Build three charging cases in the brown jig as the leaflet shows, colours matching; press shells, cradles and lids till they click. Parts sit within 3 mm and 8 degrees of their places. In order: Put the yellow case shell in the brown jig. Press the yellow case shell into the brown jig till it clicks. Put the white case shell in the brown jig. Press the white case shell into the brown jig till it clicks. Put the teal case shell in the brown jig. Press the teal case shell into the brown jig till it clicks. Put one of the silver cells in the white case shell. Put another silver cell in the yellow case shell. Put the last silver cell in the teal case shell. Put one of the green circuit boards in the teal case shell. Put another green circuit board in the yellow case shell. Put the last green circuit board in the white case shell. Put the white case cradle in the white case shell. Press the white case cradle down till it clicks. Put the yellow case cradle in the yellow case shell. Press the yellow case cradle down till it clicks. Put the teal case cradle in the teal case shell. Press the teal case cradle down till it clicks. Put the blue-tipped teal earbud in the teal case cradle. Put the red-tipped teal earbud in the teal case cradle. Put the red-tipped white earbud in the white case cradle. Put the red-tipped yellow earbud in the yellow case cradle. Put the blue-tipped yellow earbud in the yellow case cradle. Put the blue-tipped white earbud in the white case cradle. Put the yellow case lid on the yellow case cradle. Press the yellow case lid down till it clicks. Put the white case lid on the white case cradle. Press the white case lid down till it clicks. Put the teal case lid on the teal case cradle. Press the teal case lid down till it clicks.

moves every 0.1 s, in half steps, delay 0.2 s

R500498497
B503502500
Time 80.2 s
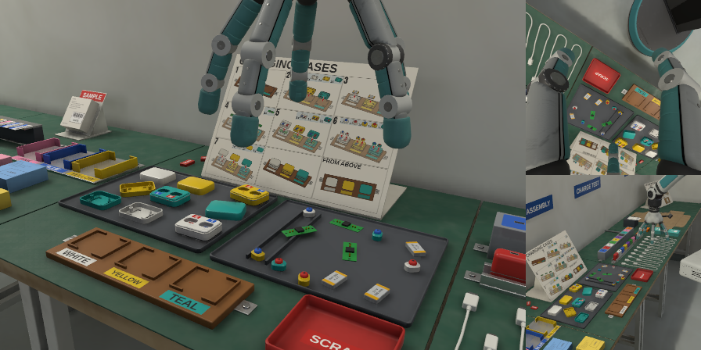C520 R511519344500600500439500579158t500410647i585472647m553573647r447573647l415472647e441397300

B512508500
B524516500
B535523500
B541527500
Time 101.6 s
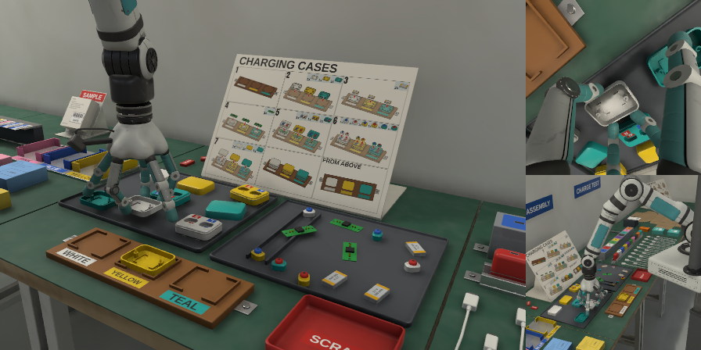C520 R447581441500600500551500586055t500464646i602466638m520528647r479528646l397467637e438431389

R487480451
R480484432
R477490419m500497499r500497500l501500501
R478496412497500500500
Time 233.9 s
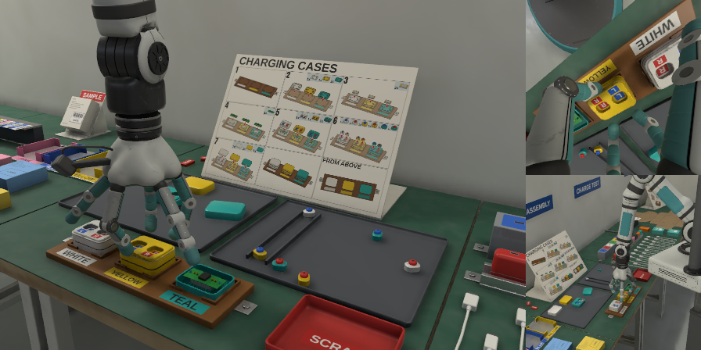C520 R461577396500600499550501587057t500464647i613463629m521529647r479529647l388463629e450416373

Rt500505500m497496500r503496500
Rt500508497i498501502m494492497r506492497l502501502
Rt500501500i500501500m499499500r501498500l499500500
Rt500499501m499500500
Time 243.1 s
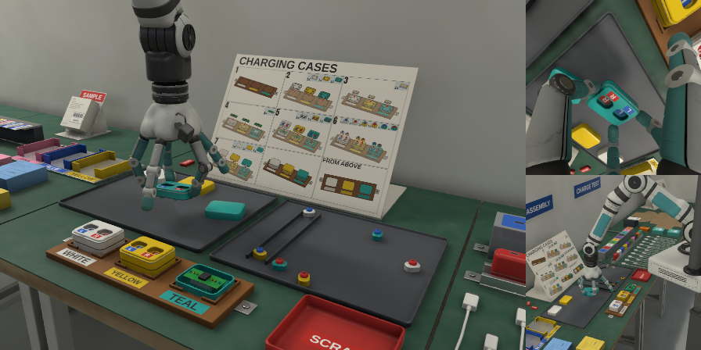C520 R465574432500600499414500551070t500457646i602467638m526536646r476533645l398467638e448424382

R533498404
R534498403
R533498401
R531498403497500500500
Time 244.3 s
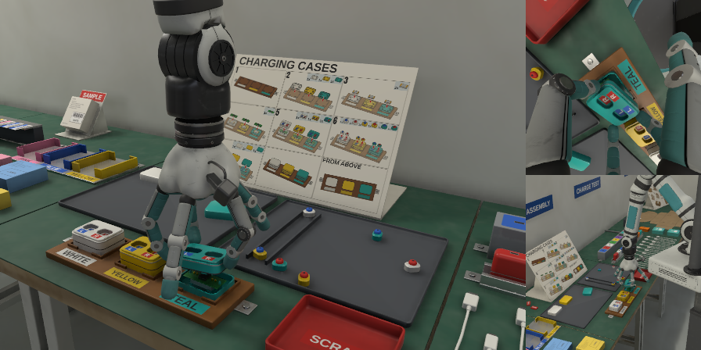C520 R483576383500600498414501551070t500457646i602467638m526536646r476533645l398467638e465415363

hold
hold
hold
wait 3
R500500497505508497500
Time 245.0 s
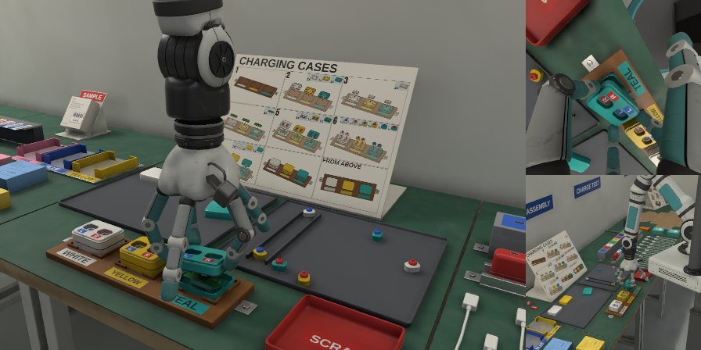C520 R482576383500600498414501551070t500457646i602467638m526536646r476533645l398467638e465415363

R500500494511516494500
R500500494514520493500
R501500496514520493500
R500506497508512494500
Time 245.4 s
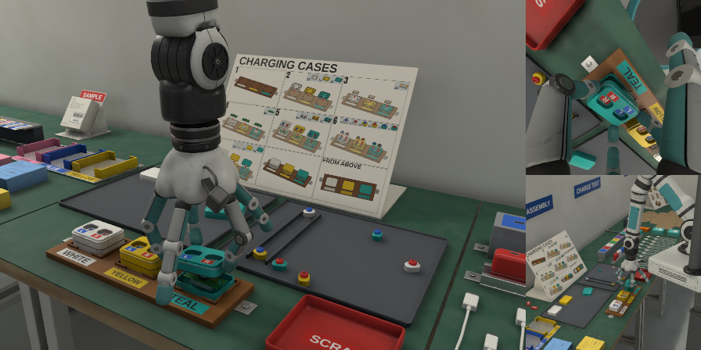C520 R482576382504600504420500560070t500457646i602467638m526536646r476533645l398467638e465415362

R500510497
R500516497m498495499
R500516497
R500512497
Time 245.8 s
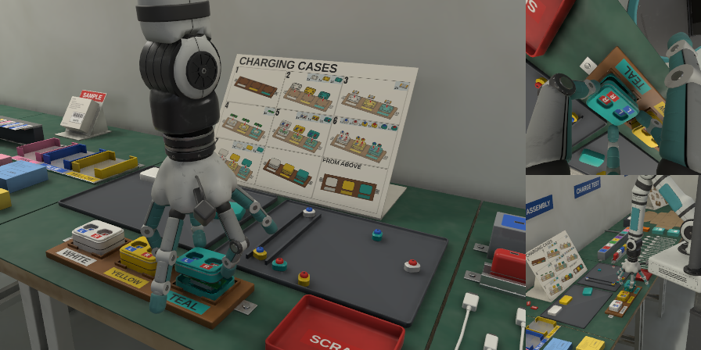C520 R483579382506600507423500564069t500457646i602467638m526536646r476533645l398467638e466417363

R500506497t500502500m499497500
R500502497t500501500m500499500
Rt500500501m500501500r500500501
Rt500499500m500501500r499501501
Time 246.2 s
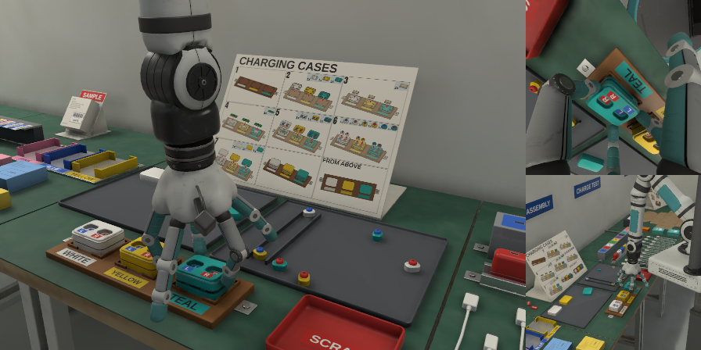C520 R483581382506600507423500564070t500457646i602467638m526536646r476533645l398467638e467418365

Rt500499500r499502501
Rt500499500m501501500r499502501
Rt500497500m502502500r498503500
hold
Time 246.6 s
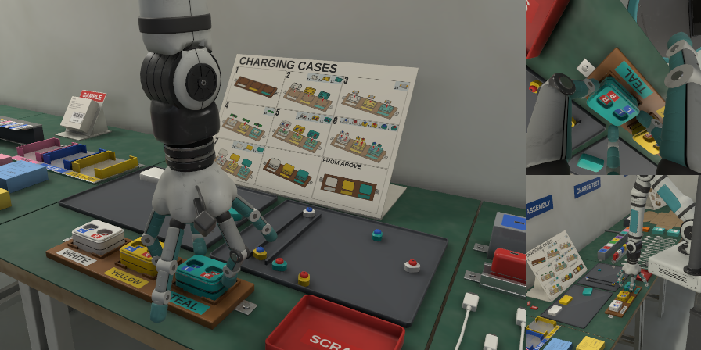C520 R483581382507600507423500564073t500455646i602467638m526537646r475534646l398467638e467418365

Ri504498497r498502500l496499497
Ri507497494r499502500l493498494
Ri508497493l492497493
Ri507498494l493498494
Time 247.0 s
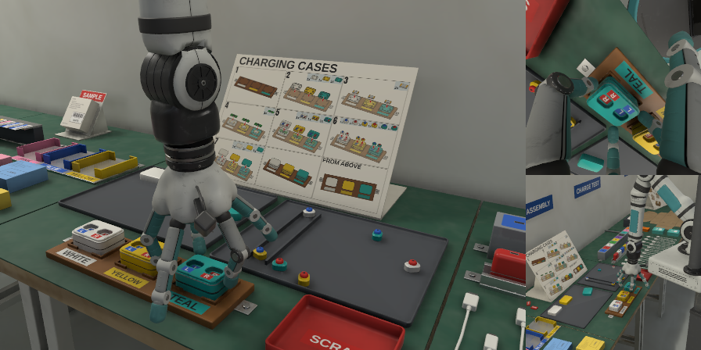C520 R483581382507600507423501564078t500453647i605466636m528539646r473537646l395466635e467418365

Rr499501500
hold
hold
R498484499i501500499
R500472497499500502500t500502500m499499500r501499500l499499499
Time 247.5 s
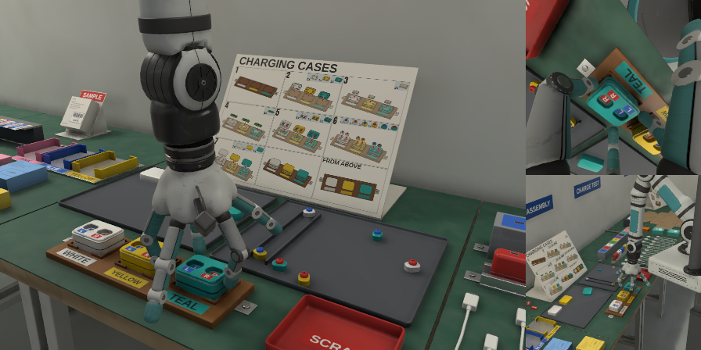C520 R483581382507600507423501564079t500452647i612464630m528539646r472538646l388464630e467418365

R500478497492500506500t500505498m497496499r503496499
R501490498487500512500t500508495m495493495r505494495
R503496500489500509500t500510491m494492491r506492491
Rt500510488m494491488r506491488
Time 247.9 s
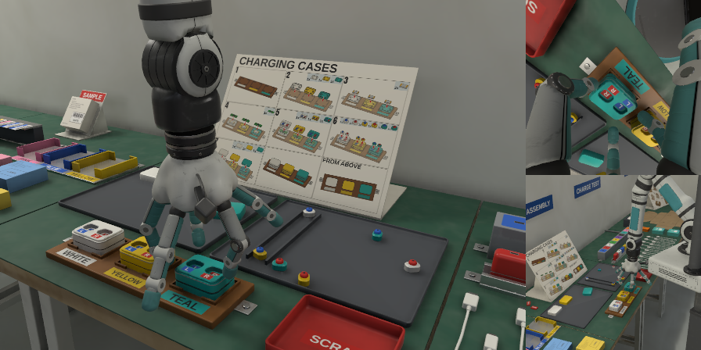C520 R482577382503600503423500564073t500456645i613464629m526536646r474536646l387463629e466416363

R498500496t500510491m494492491r506491491
R498502496t500507498i499500501m499498500r501498500l501501501
R500504497t500511496i496501504m494492497r506492497l504502504
R500506497t500495503i500499500m499499499r501499499l500501500
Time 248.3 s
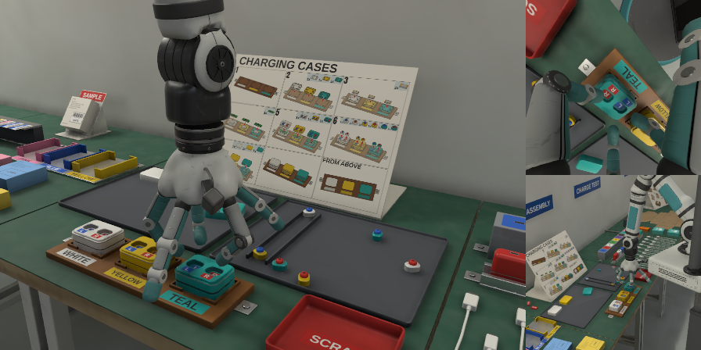C520 R483577382500600500423500564046t500469633i613464629m519526634r482525634l387463629e466416363

R500506497t500495499i501500499l499500499
R500506497t500497500m500501500r500501500l498499498
R500508497t500503498m497496498r503497498l499499500
R500510497t500512493i499500501m492489492r508489492l503501503
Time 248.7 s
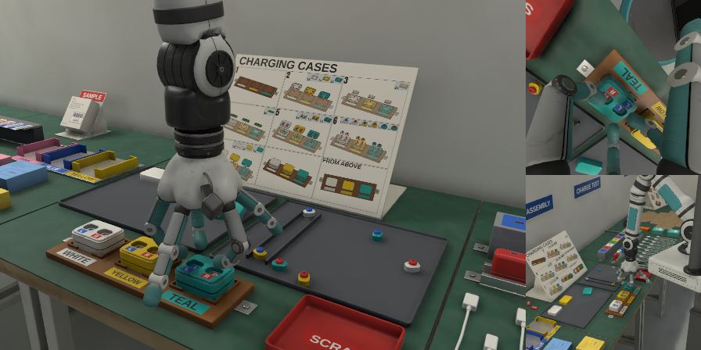C520 R483579382500600500423500564043t500469634i612464630m517524633r483523633l388464630e467417364

R500512497t500500499i502499498m501500500r499500500l500500501
R500516497t500498501i503499497m503503502l499500499
R500520497r496506504l497499497
R500520500
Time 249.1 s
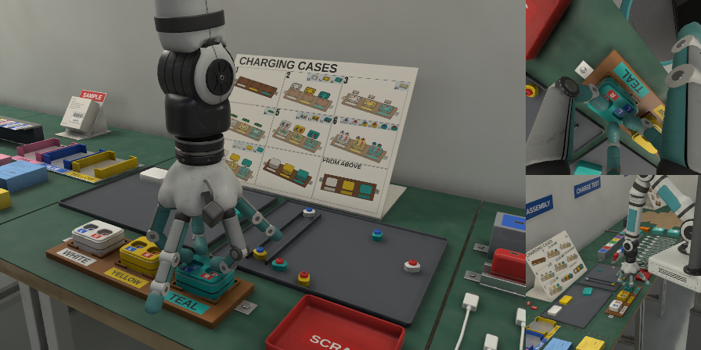C520 R483581382500600500423500564032t500474630i611464631m514519630r486518630l389464631e468420366

R500524500t500499502m501503502
R500530497m501503503r498504503
R500530497t500499504m501504504
R498526499t500498504
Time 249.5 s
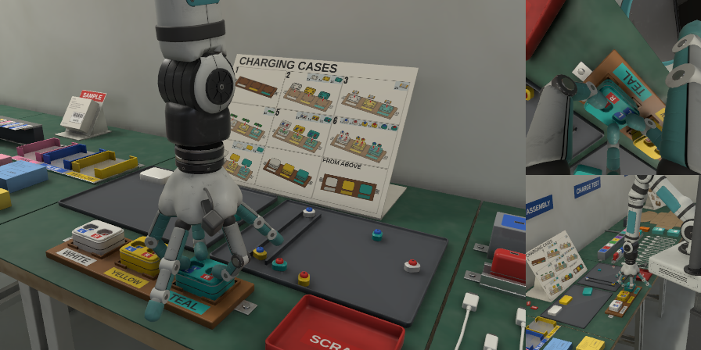C520 R483583382500600500423500564036t500473630i611464631m516520629r485520629l387463629e469421367

R498508499499500502500
R498490499m502503504
R498490499t500497503r497504503
R500494497t500498501m501502501
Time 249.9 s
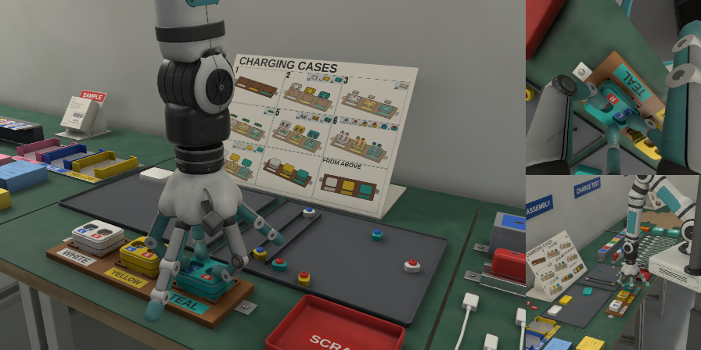C520 R483583382500600500423500564037t500473631i611464631m516521631r485521631l387463629e469420366

Rr499501500
R500496497
hold
hold
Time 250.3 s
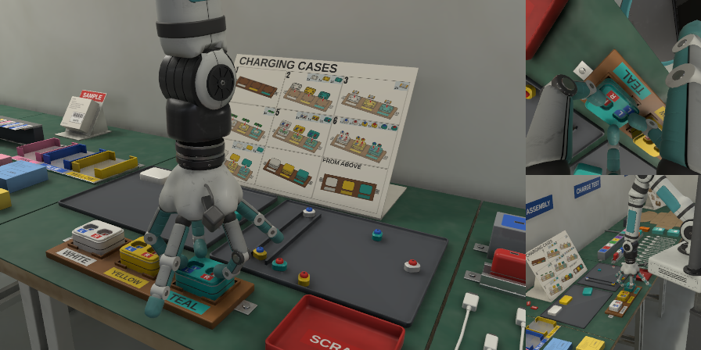C520 R483582382500600500423500564043t500470633i611464631m517524633r482524633l387463629e468420366

R500496497
R501492498t500503500m499498500r501498500
R510486504t500506500m497496500r503496500
R522484511500498500500m497496500r503496500
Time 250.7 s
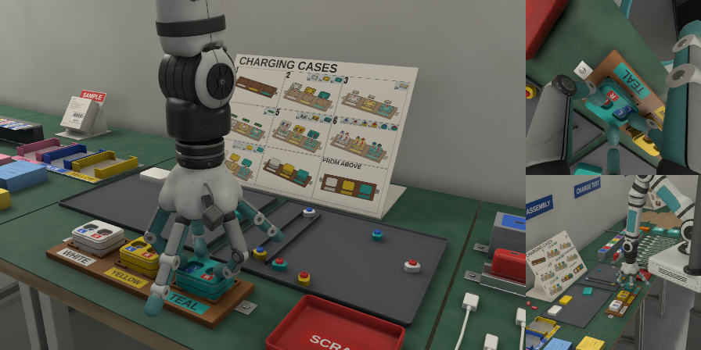C520 R483581382500600500423500564043t500470633i611464631m517524633r482524633l387463629e468419365

R546486524500494500500t500505500m497496500r503496500
R563488534500490500500t500504500m497496500r503496500
R578492541500490500500t500505496i501500499m497496497r503496497l502501502
R583496545500490500500t500501500i502499498m499499500r501499500l501500500
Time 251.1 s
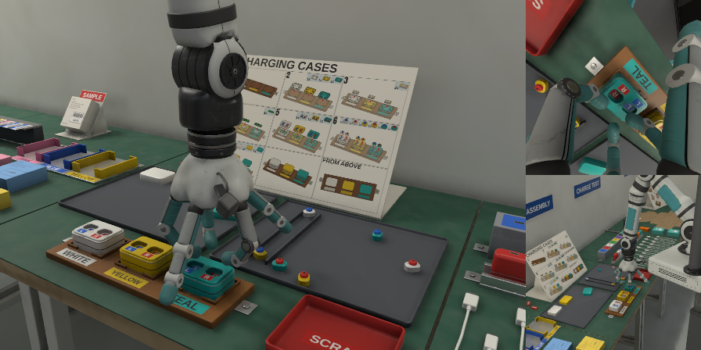C520 R490578386500600500421500561031t500477633i611464631m514519633r486520633l387463629e470419364

R584498547500488500500t500502499i501499498m498498499r502498499l501500500
R585498545501488498500t500506496i499500501m496494496r504494496l504501503
R587498546501488498500t500501500i502499498m500499500r500499500l499500499
R586498548501490498500t500497502m501502502r499501502l499500499
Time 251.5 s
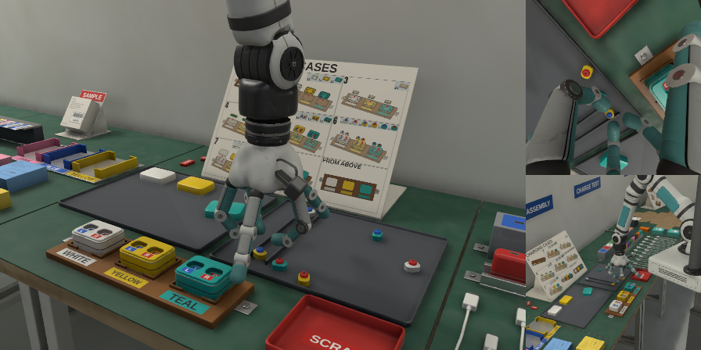C520 R508578397500600500416500554024t500481631i610464631m512516632r488517632l389464630e476425365

R586500548501490498500i503499497
R584500547500488500500
R585500545500488500500l500500501
R585500545501490498500i502500498l499499500
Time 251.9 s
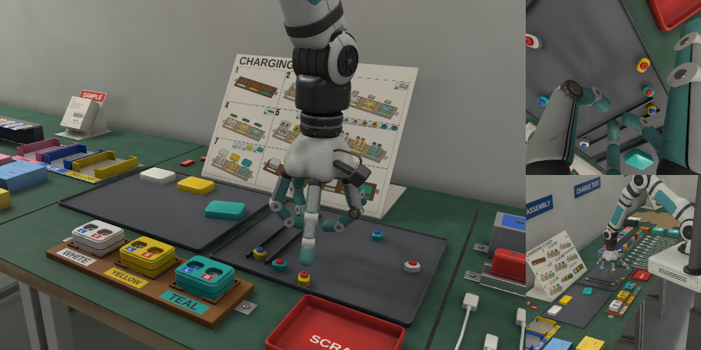C520 R527578407500600500412500547025t500480632i612463630m512517632r488516632l389464630e483435367

R580506543501490498500
R569514539501490498500
R550524528501494498500i503499497
R532526515501496498500
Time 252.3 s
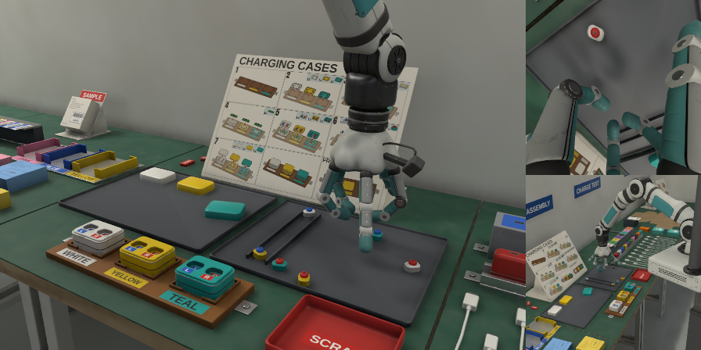C520 R545579417499600499408500540025t500479632i611464631m512517633r488516633l387463629e489448370

R515516505
hold
Ri502499498
hold
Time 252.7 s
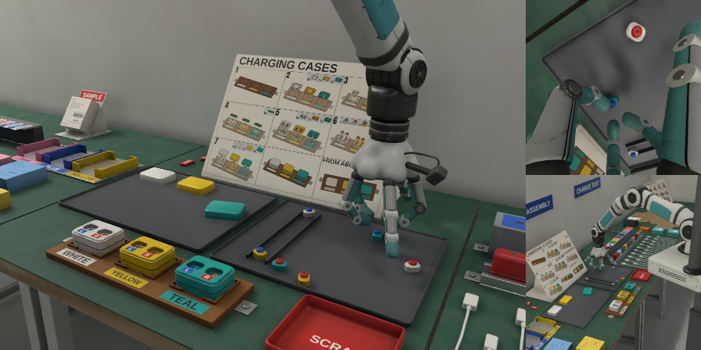C520 R551584421500600500407500537025t500479632i612464630m512517633r488516633l387463629e491455371

R500500497
R500506497i500500499
R500514497500498500500
R498520499
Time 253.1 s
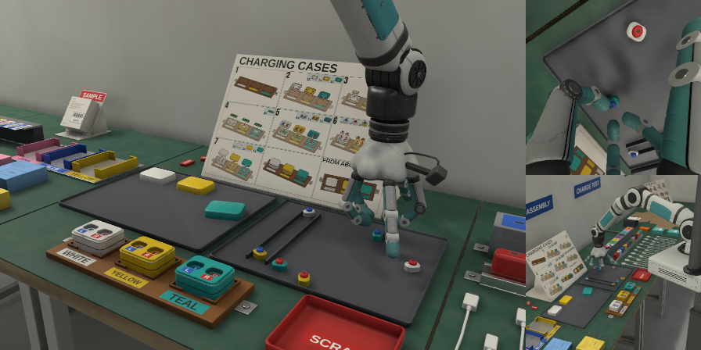C520 R551584421500600500407500537025t500479632i613463629m512517633r488516633l387463629e491455371

R498520499
R501512498i502499498
R500508497i502499498
hold
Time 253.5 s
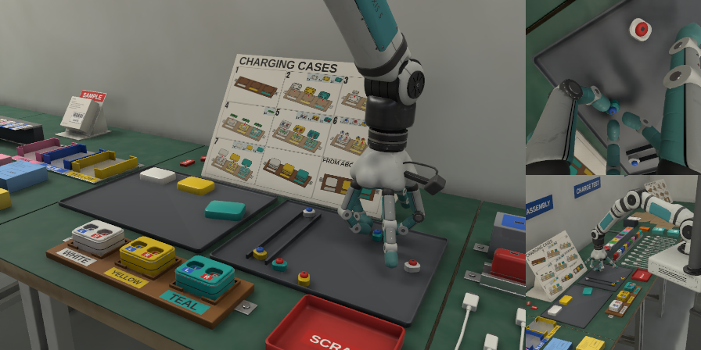C520 R551588421500600500407500536025t500479632i609465633m512517633r488516633l387463629e492459372

Ri504499496
Rt500501500m499498500r501499500
Rt500505500m497496500r503496500
Rm497496500
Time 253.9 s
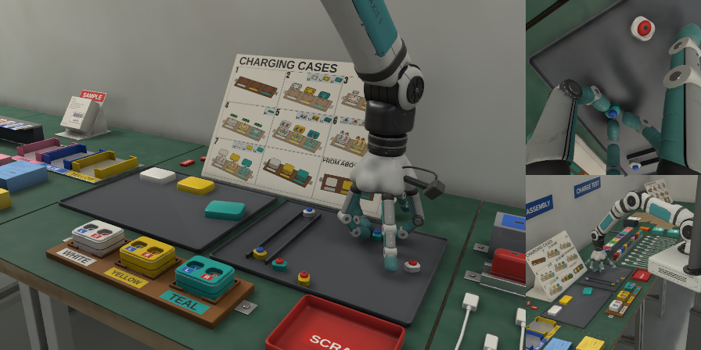C520 R551589421500600500407500536025t500479632i609465633m512517633r488516633l387463629e492459372

Rt500505500m497496500r503496500
Rt500505500m497495500r503496500
Rm497495500r503496500
Rt500500499m500499499r501499499
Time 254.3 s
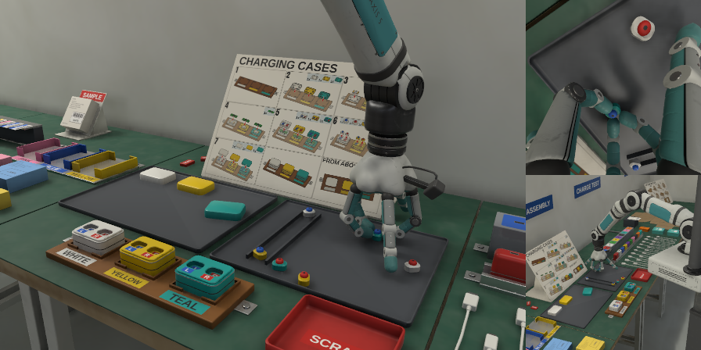C520 R551589421500600500407500536013t500485633i609465633m508512633r491512633l387463629e492459372

Rt500502498i503499497m499498497r502498497
Rt500504497i500500499m497497496r502496496l503501503
Rt500505497i497501502l506502506
Ri496501504m497496496r502495496l507503506
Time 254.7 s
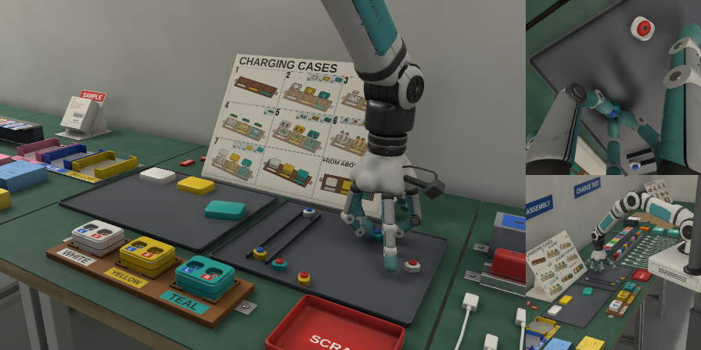C520 R551589421500600500407500536013t500485632i608465633m508511633r492512633l388463630e492459372

Rt500506496i496501503l507503506
Ri497501502l506502505
Ri496501502l506502505
Ri496501503
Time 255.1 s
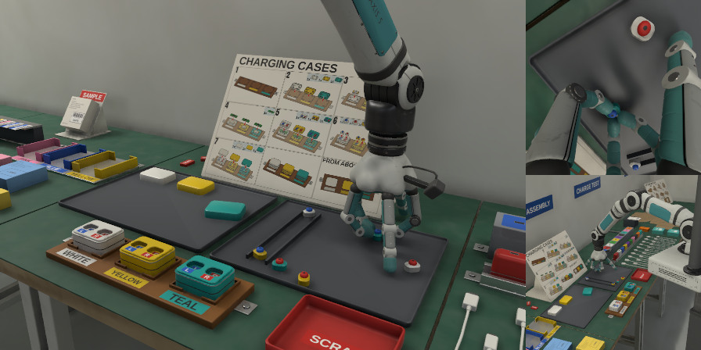C520 R551589421500600500407500536013t500485632i602467638m508512633r492512633l396466637e492459372

Ri495502503
hold
Ri498501501
Ri497501502
Ri496501502
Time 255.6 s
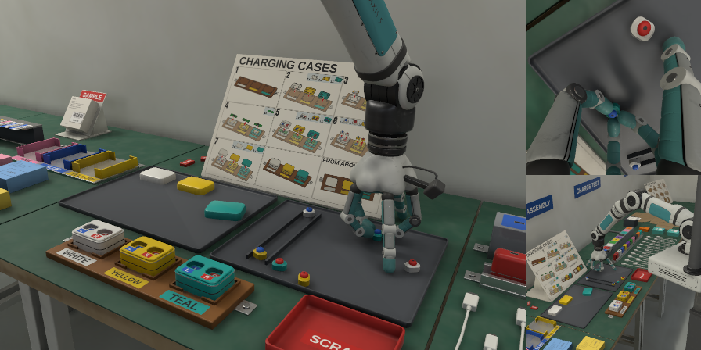C520 R551589421500600499407500536013t500485632i596469642m508512633r492512633l400468640e492459372

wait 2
R500490497t500505497i496501502m498496497r501495497
R497478497i495502502
R488460492503506500500t500504497i496502502
R476450485500516500500i497501502m498497498
R454452473500534500500i499500501
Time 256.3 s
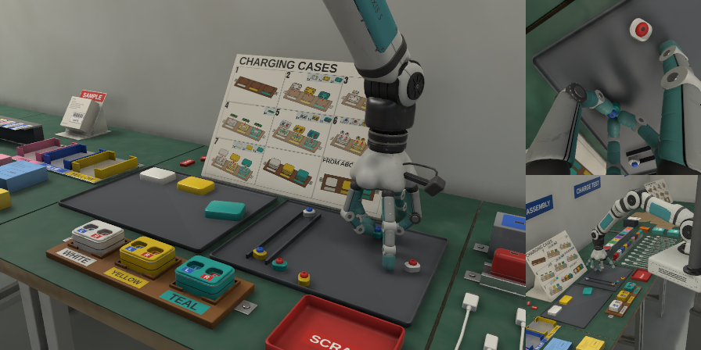C520 R550586421500600500407500537013t500485633i592470644m508512633r492512633l400468640e491454371

R431464464500548500500l499500499
R419476456500556500500i500500499r500496498
R413488454500560500500i501500499m499497498l499500499
R410496451500564500500l502500501
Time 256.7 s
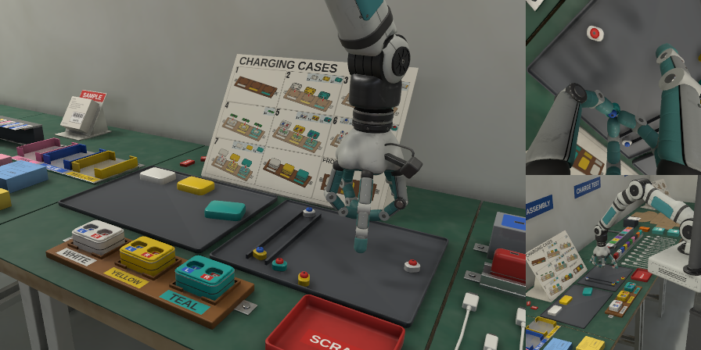C520 R539577415501600500421500561013t500485633i590471645m508512633r492512633l400468640e485439368

R410498451500564503500i502499499l503501502
R410498451500564503500l503501502
R410498451499564502500
R410498451500564500500i501500499
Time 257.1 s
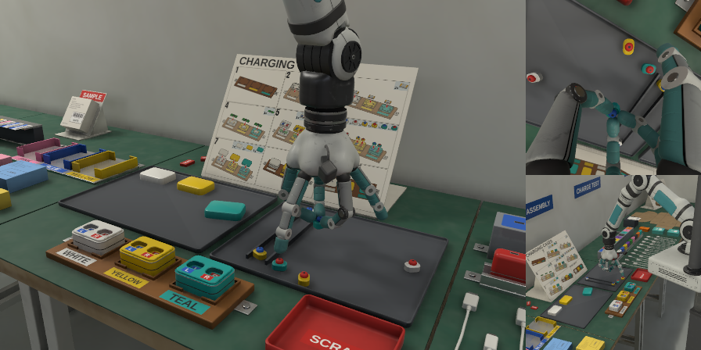C520 R519577405500600500458500591013t500485633i591470644m508511633r491511633l402468641e478428366

R410498454500564500500
R412500452500564500500
R412500452499562502500
R416502453500558503500
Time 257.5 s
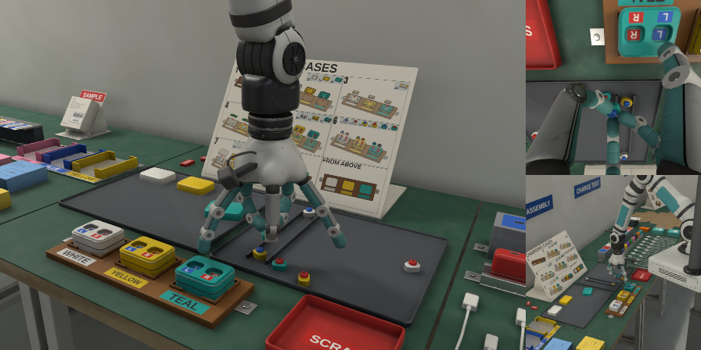C520 R500577395501600500505500600013t500485633i592470643m508511633r491511633l403469642e470420365

R425506459502554501500
R447510470500540500500
R466510481499524502500
R485506490i501500500r503497497
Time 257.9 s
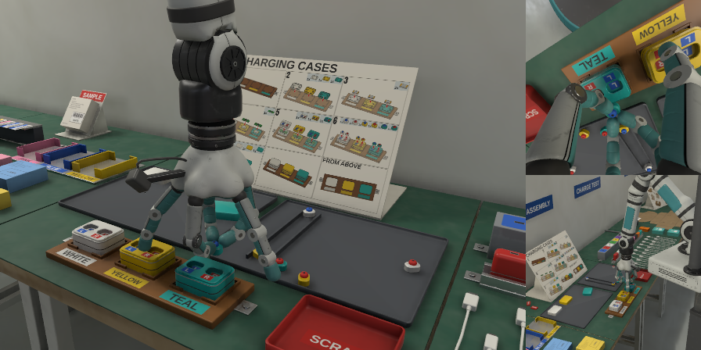C520 R482578386500600500545500589013t500485633i592470643m508511633r490511633l403469642e465417365

hold
R500498497500500500500
hold
hold
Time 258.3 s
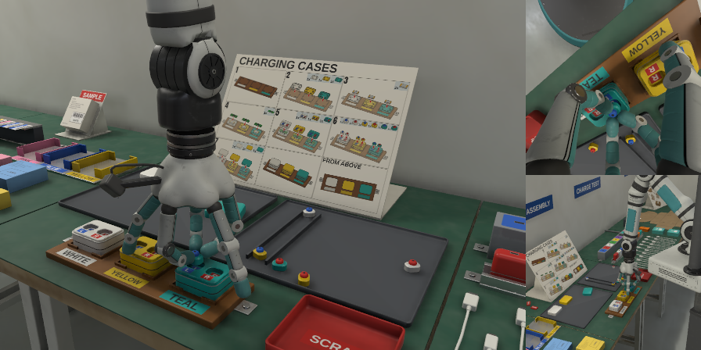C520 R480579384500600499551501586013t500485632i594470643m509511633r490511633l403469642e465418366

R500504497500502500500
R500508497500504500500
R501510498m497498498r503498497
R501508498
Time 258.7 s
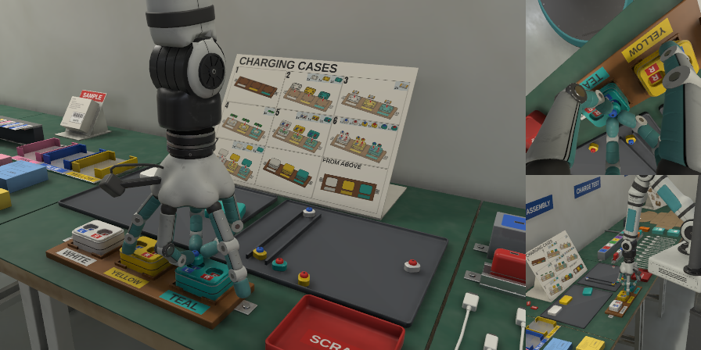C520 R480580384500600499552501585013t500485632i593470643m509511633r490511633l403469642e465419367

R501508498
R498506499501502498500t500503498i499501501m498498498r503498498
Rt500501499i499501501m500499499r501499499
Rt500499500m501500500r499500500
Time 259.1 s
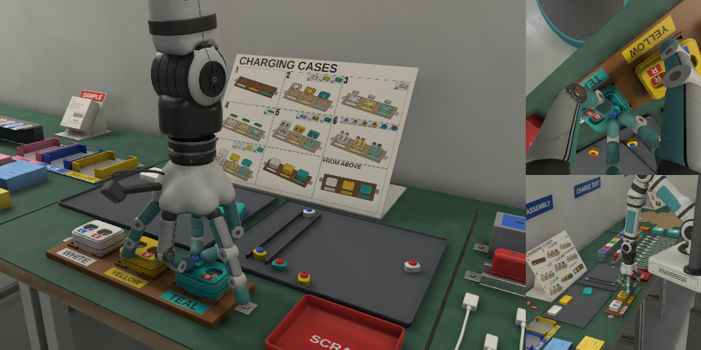C520 R480582384499600499553501585013t500486632i595468642m508512633r491511633l403469642e466420367

R501500498i499502501
Rt500498500m501501500r499501500
Rm501502500r499502500
Rt500497500m502503500r498503500
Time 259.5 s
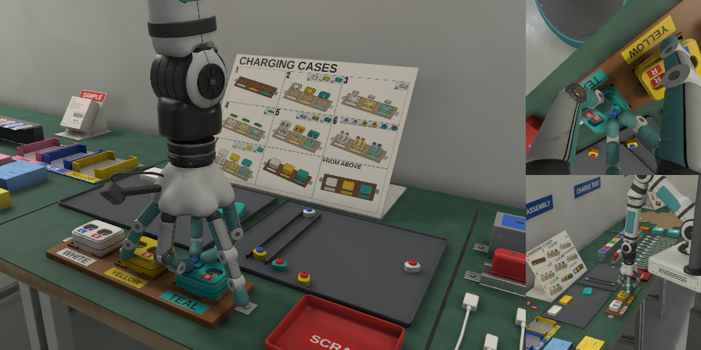C520 R480582384499600500553501585014t500485632i595466641m509512633r490511633l403469642e466420367

Rt500497500i499503501m502503500r498503500
Ri498504501r498502500
hold
hold
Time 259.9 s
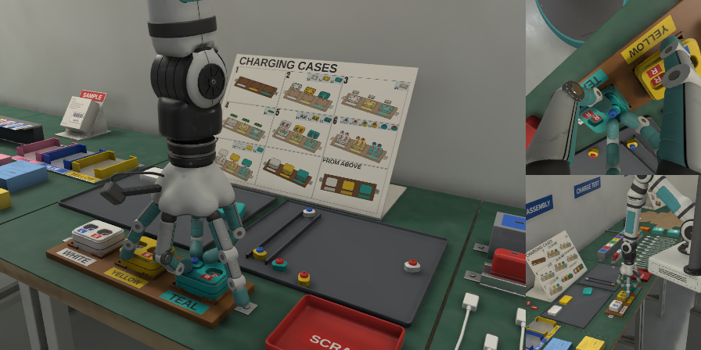C520 R480582384499600500553501585022t500481632i595466641m511515633r488515633l403469642e466420367

Ri498505502
hold
Ri497505503
Ri497506503
R501498498
R501486498
